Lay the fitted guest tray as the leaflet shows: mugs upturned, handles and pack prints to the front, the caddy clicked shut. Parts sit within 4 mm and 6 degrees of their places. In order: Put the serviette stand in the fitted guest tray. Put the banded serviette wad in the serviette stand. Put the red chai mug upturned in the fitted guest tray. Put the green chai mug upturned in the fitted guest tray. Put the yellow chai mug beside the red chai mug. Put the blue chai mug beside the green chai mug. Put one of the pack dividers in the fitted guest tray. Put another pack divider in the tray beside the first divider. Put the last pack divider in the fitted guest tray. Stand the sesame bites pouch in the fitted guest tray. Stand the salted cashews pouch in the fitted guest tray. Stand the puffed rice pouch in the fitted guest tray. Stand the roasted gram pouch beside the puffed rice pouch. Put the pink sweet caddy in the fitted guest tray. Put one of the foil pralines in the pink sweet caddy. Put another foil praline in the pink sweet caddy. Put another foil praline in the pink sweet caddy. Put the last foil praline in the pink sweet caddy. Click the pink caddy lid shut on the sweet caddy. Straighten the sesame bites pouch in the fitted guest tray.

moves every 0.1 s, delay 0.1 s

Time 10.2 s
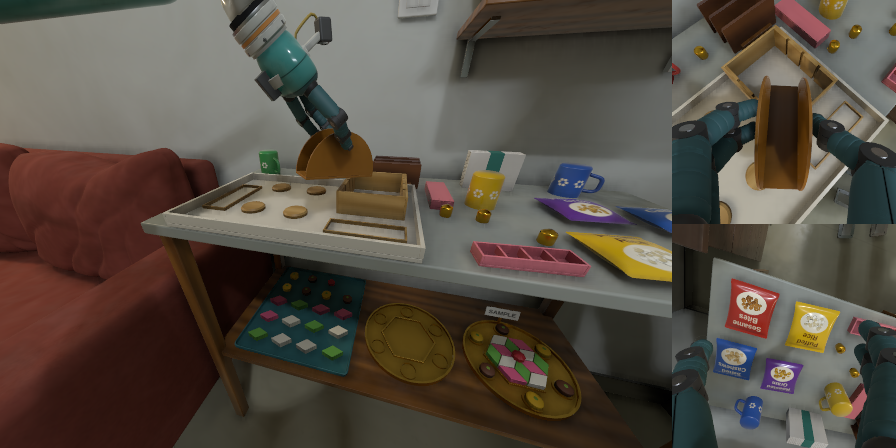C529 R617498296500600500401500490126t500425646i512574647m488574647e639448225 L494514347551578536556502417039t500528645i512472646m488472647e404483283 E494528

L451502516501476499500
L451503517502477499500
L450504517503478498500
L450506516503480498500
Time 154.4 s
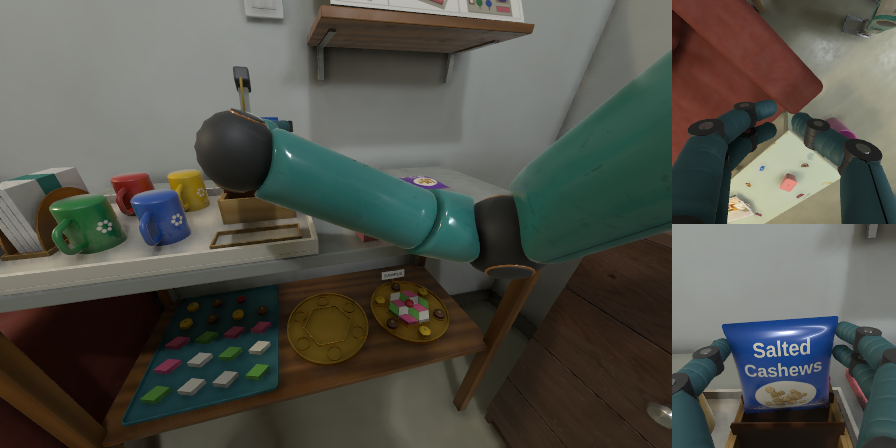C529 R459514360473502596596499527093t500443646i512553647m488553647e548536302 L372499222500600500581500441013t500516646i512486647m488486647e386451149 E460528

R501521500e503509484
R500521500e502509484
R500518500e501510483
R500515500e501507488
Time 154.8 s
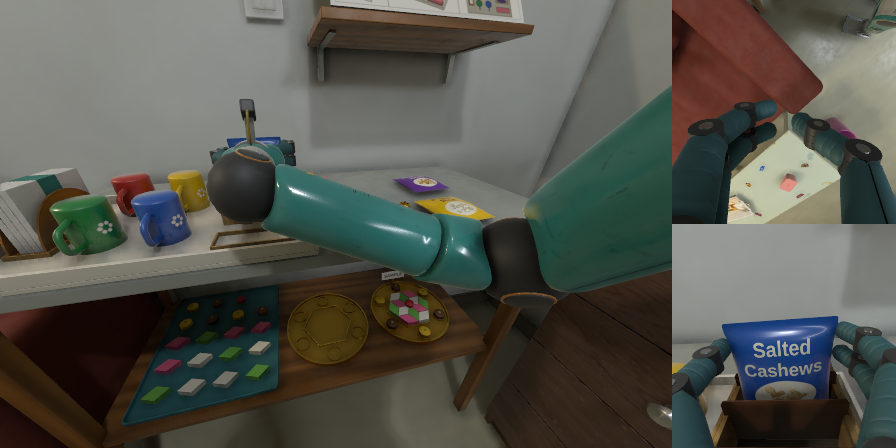C529 R459523359473502596596500527093t500443646i512553647m488553647e549541295 L372499222500600500581500441013t500516646i512486647m488486647e386451149 E460528

R500508500
hold
hold
Rt500511501i500490501m500491501
Rt500504500i500497500m500497500
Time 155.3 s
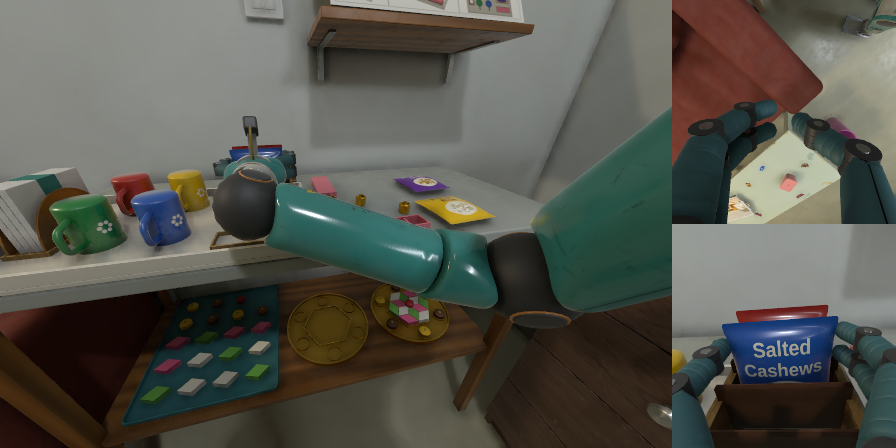C529 R460526360473502596596500527096t500441645i512554647m488555647e549541294 L372499222500600500581500441013t500516646i512486647m488486647e386451149 E460528

Rt500499500i500501500m500501500
Rt500498500i500502500m500502500
Rt500497500i500503500m500503500
Rt500497500i500504500m500504500
Rt500496500i500506500m500505500
Rt500498500
Ri500503500
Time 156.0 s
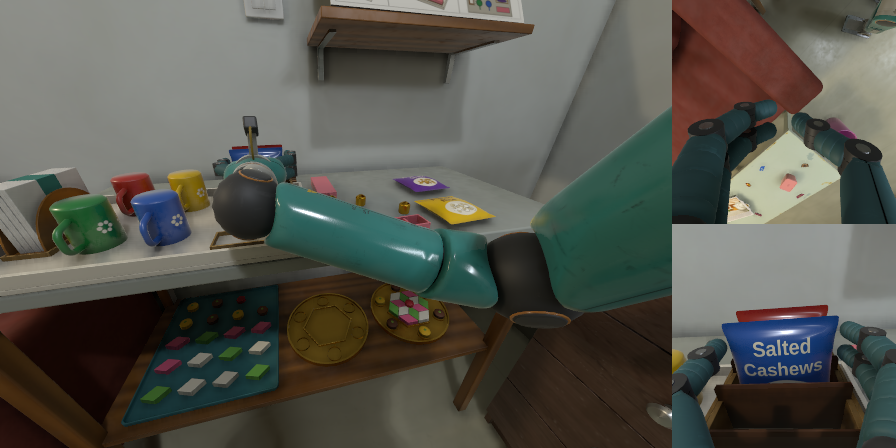C529 R460526360473502596596500527105t500437645i512559647m488559647e549541294 L372499222500600500581500441013t500516646i512486647m488486647e386451149 E460528

Rt500501500
R500498499
R502487494
R503475489
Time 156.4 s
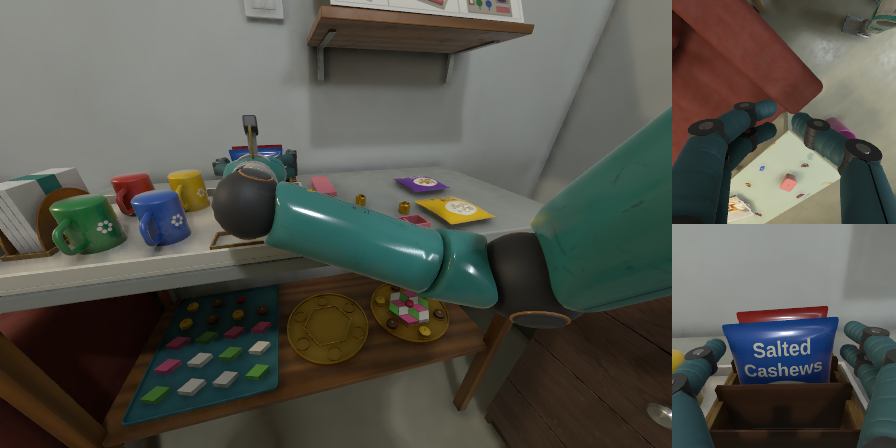C529 R460524358473502596596500527106t500438645i512561647m488560647e549541293 L372499222500600500581500441013t500516646i512486647m488486647e386451149 E460528

R503467488
R503465490e492497505
R501471494e492496508
R500480498e493496506
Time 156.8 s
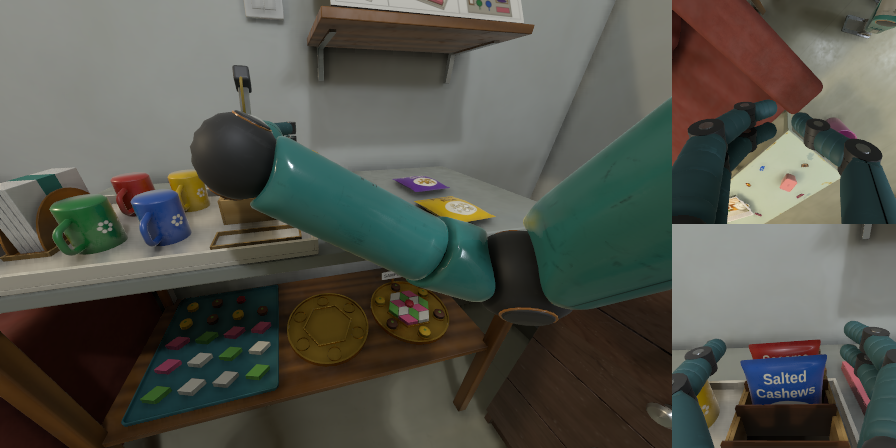C529 R461510354473502596596500527106t500438645i512561647m488560647e546540295 L372499222500600500581500441013t500516646i512486647m488486647e386451149 E460528

R500490500
hold
hold
hold
B500500499
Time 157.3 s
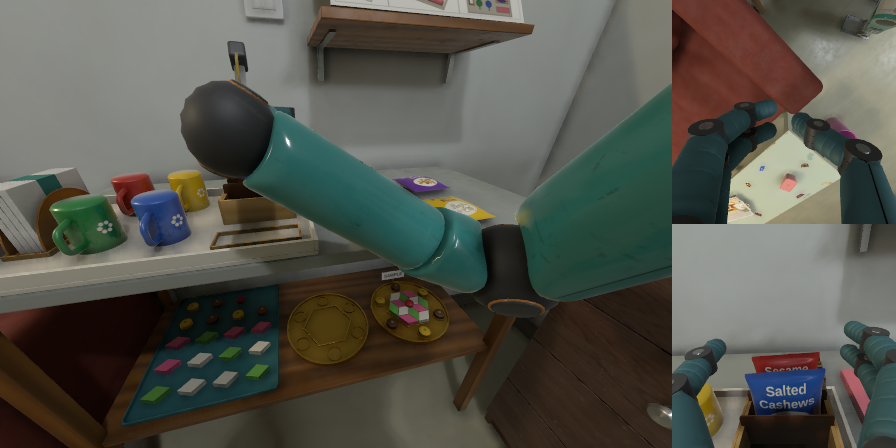C529 R461507354473502596596499527106t500438645i512561647m488560647e545540296 L372499222500600500581500441013t500516646i512486647m488486647e386451149 E460528

B501503492
B502507478
B504512463
B506516450
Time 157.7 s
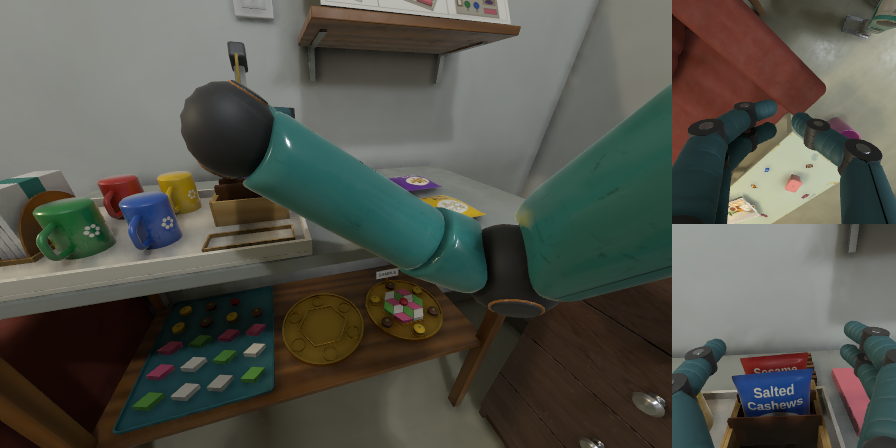C529 R461508354473502596596500527106t500438645i512561647m488560647e545540296 L372499222500600500581500441013t500516646i512486647m488486647e386451149 E460528

B507519440
B508521433
B509522430
B508521431
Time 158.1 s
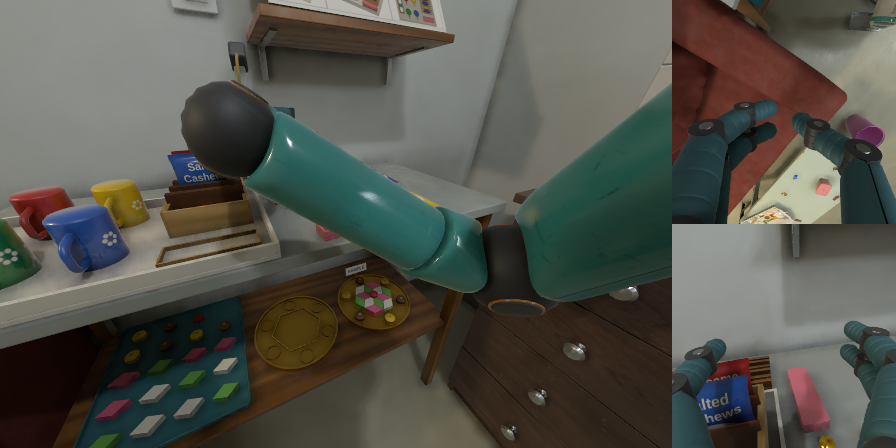C529 R461507354473502596596499527106t500438645i512561647m488560647e545540296 L372499222500600500581500441013t500516646i512486647m488486647e386451149 E460528

B508520435
B507518442
B505515452
B504510466
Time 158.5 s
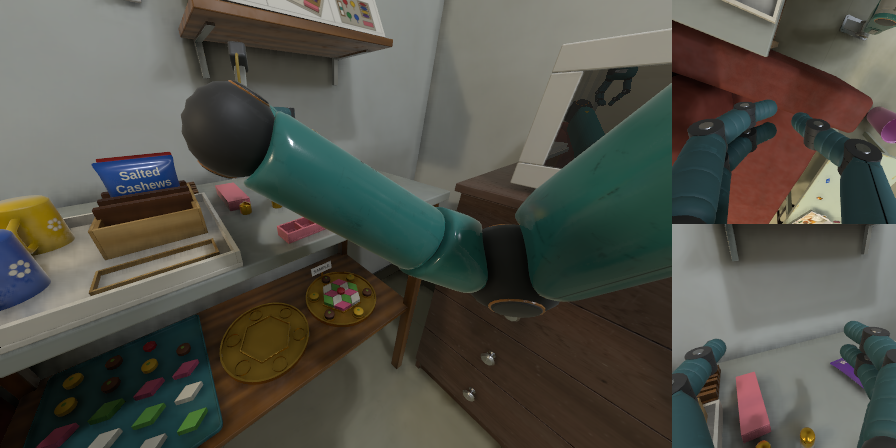C529 R461508354473502596596499527106t500438645i512561647m488560647e545540296 L372499222500600500581500441013t500516646i512486647m488486647e386451149 E460528

B502506481
hold
hold
hold
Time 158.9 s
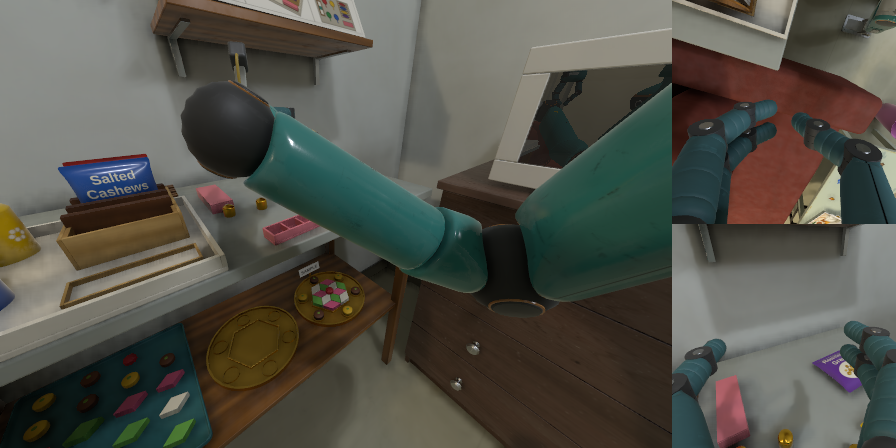C529 R461508354473502596596499527106t500438645i512561647m488560647e545540296 L372499222500600500581500441013t500516646i512486647m488486647e386451149 E460528

R500500500
hold
hold
hold
E507500
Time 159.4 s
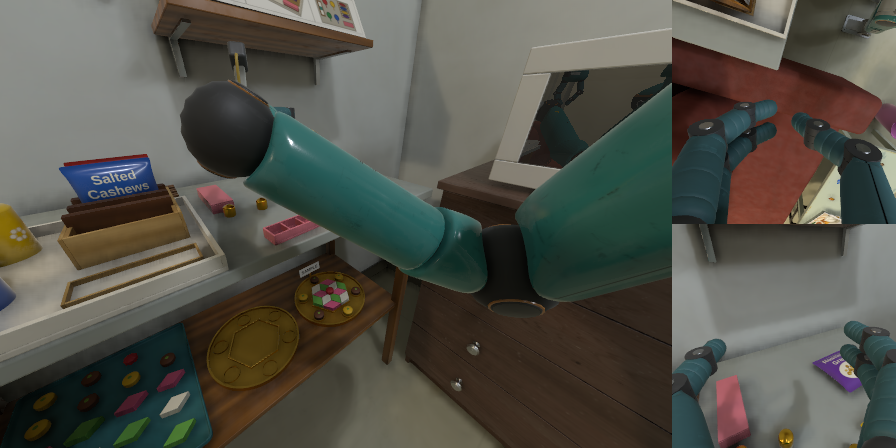C529 R461507354473502596596499527106t500438645i512561647m488560647e545540296 L372499222500600500581500441013t500516646i512486647m488486647e386451149 E460528

E529500
E557500
E577500
E577500
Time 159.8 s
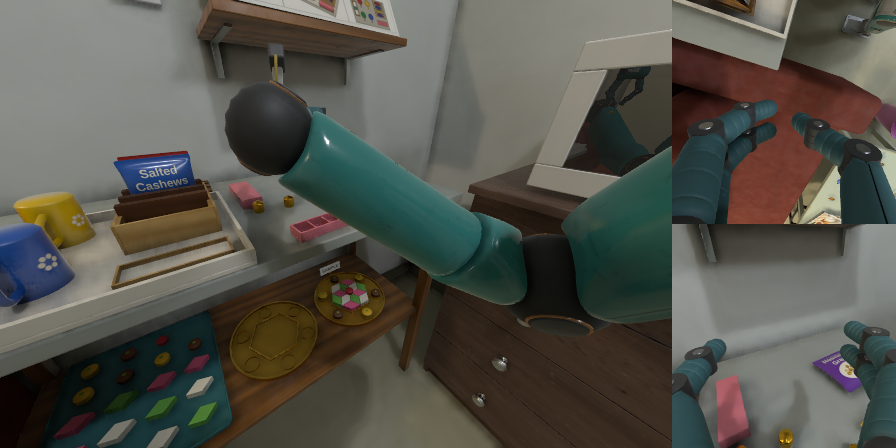C529 R486507359492502600600499508106t500438645i512561647m488560647e557540286 L373499247500600500568500427013t500516646i512486647m488486647e373451172 E471528

E555500
hold
hold
hold
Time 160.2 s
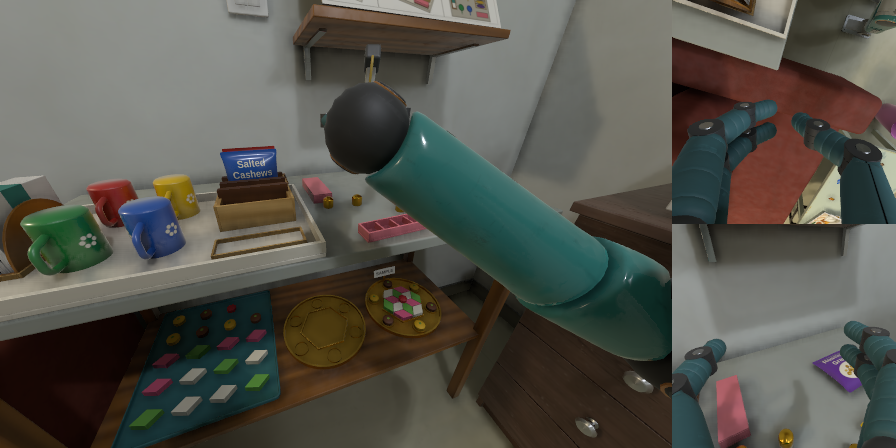C529 R511507359510502599599499490106t500438645i512561647m488560647e567540274 L380499270500600500553500415013t500516646i512486647m488486647e366451197 E482528

hold
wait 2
R511488500506500503500t500498500i500502500m500503500
R523478501509499505500t500497500i500503500m500504500
R536483502500497503500e534494499
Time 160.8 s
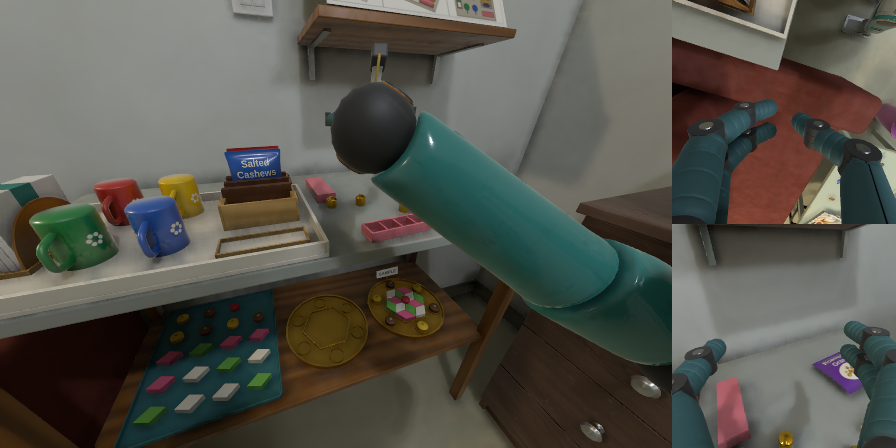C529 R515504359511497599599503489108t500437645i512562647m488562647e572540273 L380499270500600500553500415013t500516646i512486647m488486647e366451197 E482528

R544494502489496499500e541489501
R541502501481495496500e538486504
R533507501476494494500e529484509
R527510501475494493500e522482514
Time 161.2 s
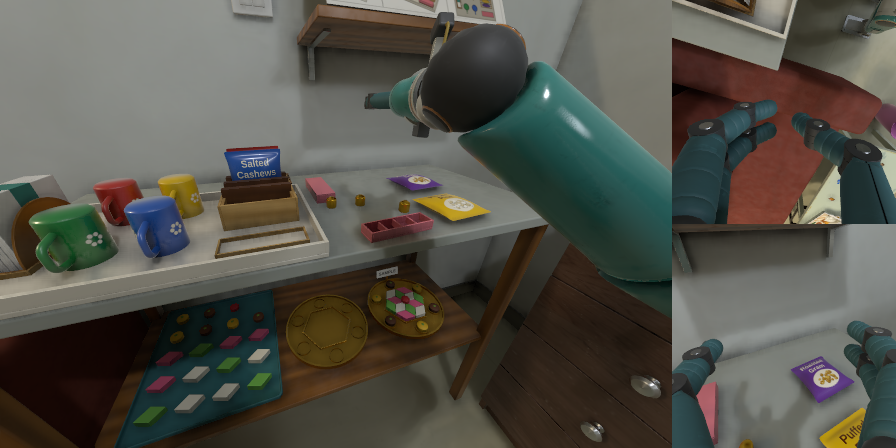C529 R532503360504516599600499496112t500435645i512564647m488564647e588534275 L380499270500600500553500415013t500516646i512486647m488486647e366451197 E482528

R523512501475494494500e518481516
R520513502475494494500e513481517
R518513502475494494500e508481518
R516515502474494494500e505482519
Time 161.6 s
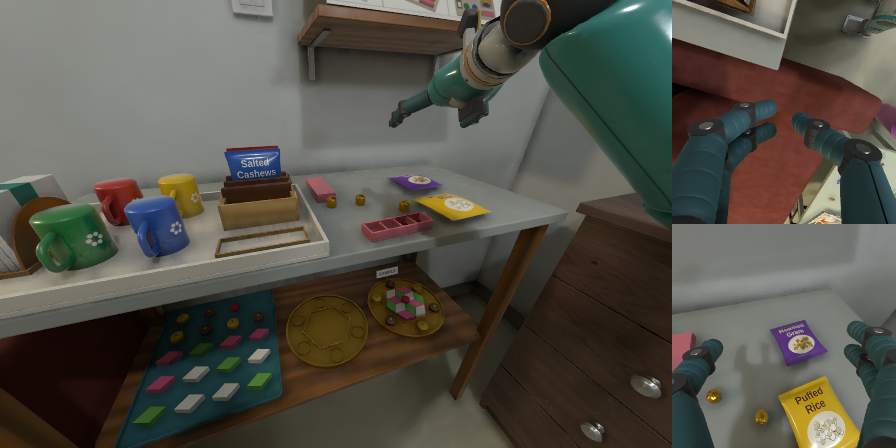C529 R543509361499550586599490507112t500435645i512564647m488564647e594526281 L380499270500600500553500415013t500516646i512486647m488486647e366451197 E482528

R515516502474494495500e502482519
R513517503474494495500e503480519
R511518503474493495500e509473519
R510519503475494496500e513469519
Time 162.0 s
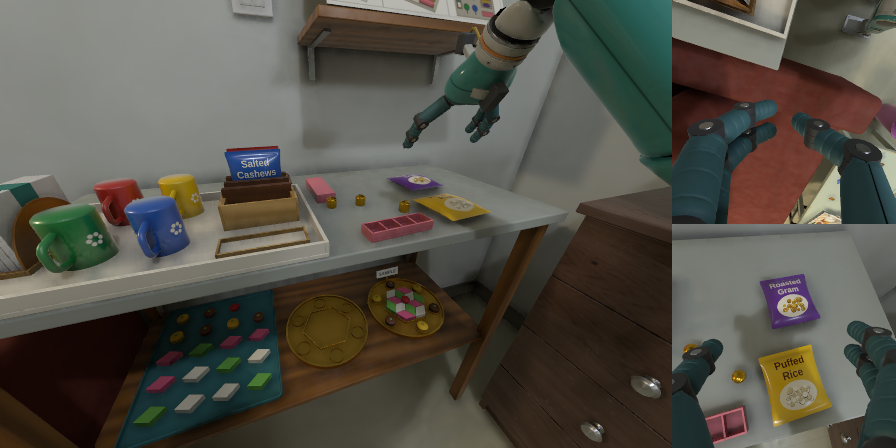C529 R549517361498580561597487521112t500435645i512564647m488564647e596516290 L380499270500600500553500415013t500516646i512486647m488486647e366451197 E482528

R509521502475494496500e511468518
R506524502474494497500e505470518
R505524503474494497500e499471519
R503524502477495497500e496475517
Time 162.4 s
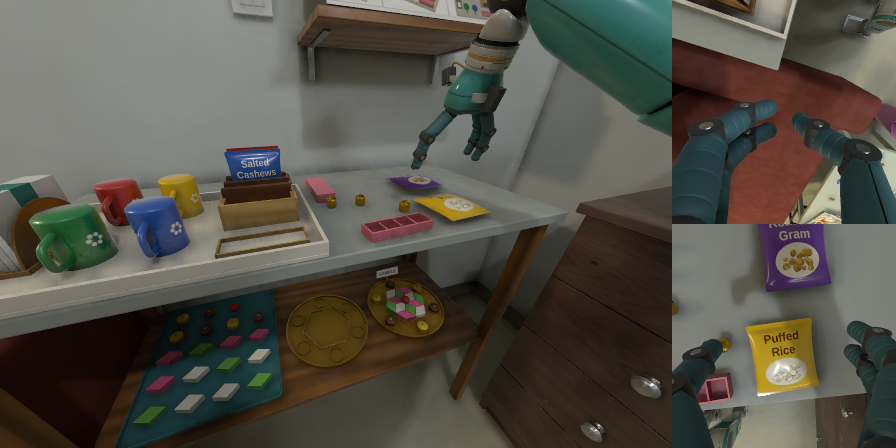C529 R553526361499597526594492534112t500435645i512564647m488564647e599503298 L380499270500600500553500415013t500516646i512486647m488486647e366451197 E482528

R501521502481496498500e494479515
R501512501489498499500e495488508
hold
R500500500
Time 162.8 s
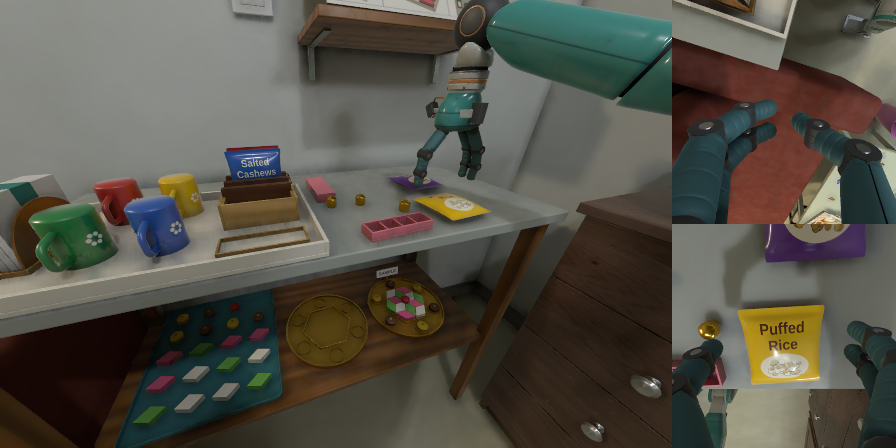C529 R554533361501600503592498540112t500435645i512564647m488564647e597497302 L380499270500600500553500415013t500516646i512486647m488486647e366451197 E482528

hold
hold
hold
R499513500e505498499
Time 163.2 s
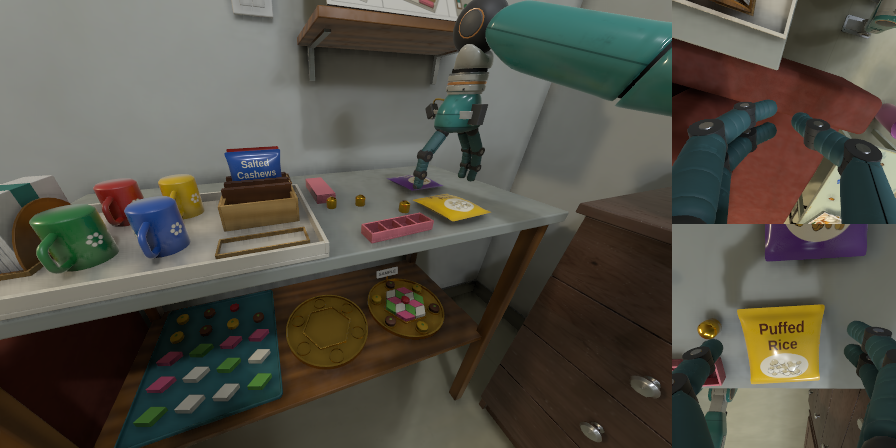C529 R554534361501600503592498540112t500435645i512564647m488564647e597497302 L380499270500600500553500415013t500516646i512486647m488486647e366451197 E482528

R499525500e506500497
R500526500499500502500
R500519500499500504500
R500515500499500503500
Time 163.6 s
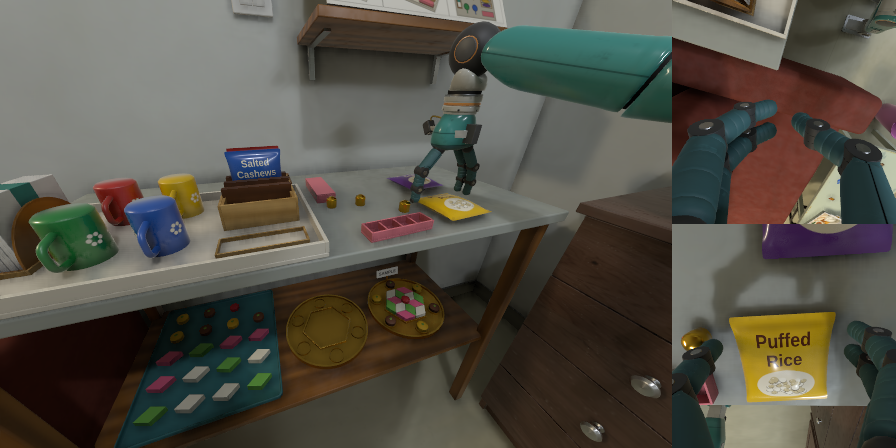C529 R554543361499600502592500539112t500435645i512564647m488564647e599499300 L380499270500600500553500415013t500516646i512486647m488486647e366451197 E482528

R500510500
R500506500
hold
hold
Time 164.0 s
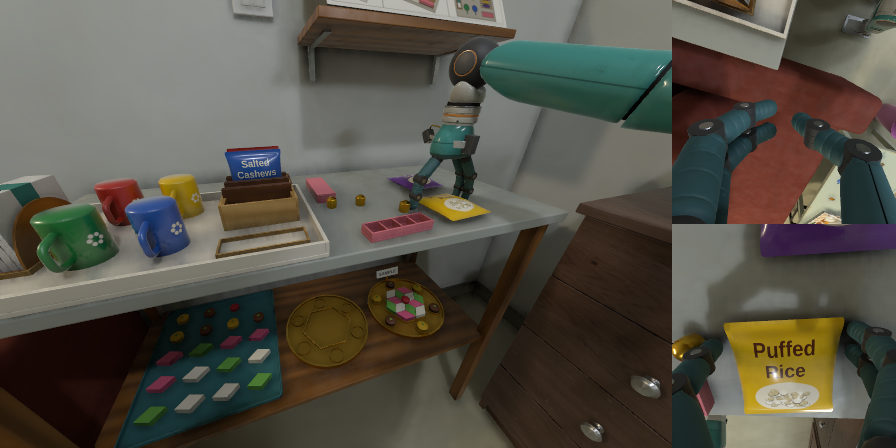C529 R554546362498600502592501539112t500435645i512564647m488565647e598500300 L380499270500600500553500415013t500516646i512486647m488486647e366451197 E482528

Rm500499500
R500502500t500507500i500496500m500496500
R500500500501500499500m500495500
R500498500502500497500t500505500i500495500m500494500
R501498500501500497500i500495500m500494500
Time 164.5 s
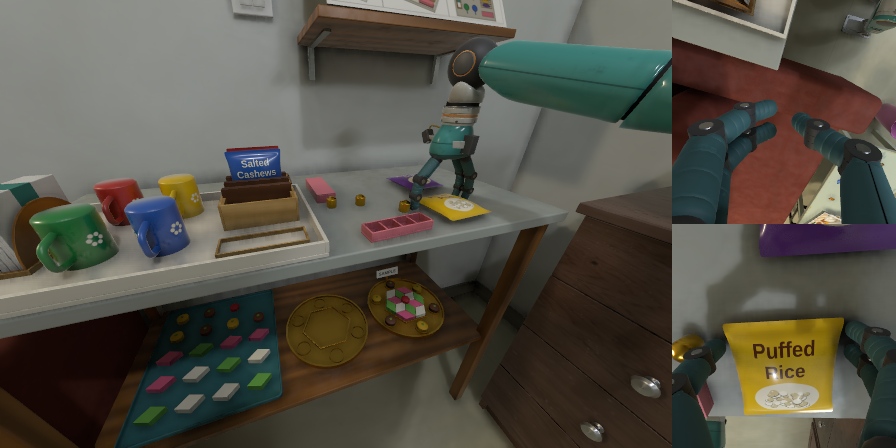C529 R553545361500600503592499539105t500439645i512561647m488561646e598499300 L380499270500600500553500415013t500516646i512486647m488486647e366451197 E482528

Ri500495500m500494500
R500499500t500502500i500495500m500494500
Rt500503500i500495500m500494500
Rt500499500i500495500m500499500
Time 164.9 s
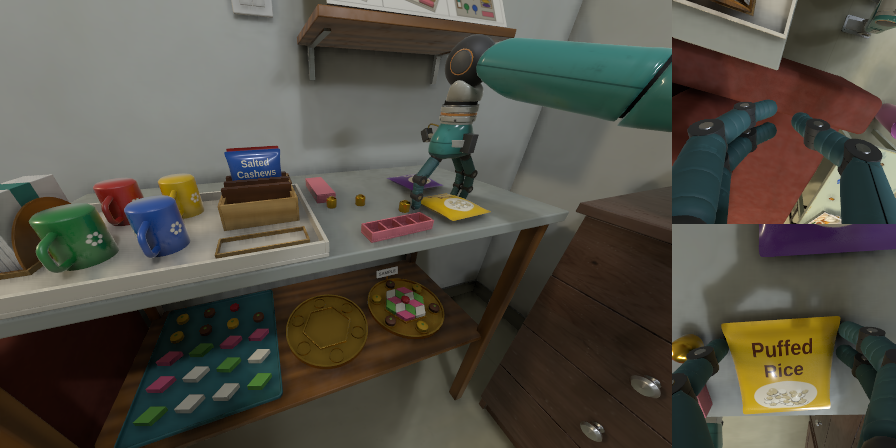C529 R554545361502600504592497539098t500441645i512555647m488555646e598499300 L380499270500600500553500415013t500516646i512486647m488486647e366451197 E482528

R500500500t500503501i500498500m500497501
Rt500510502i500495501m500493501
Rt500517502i500491501m500488501
Rt500517501i500489501m500487501
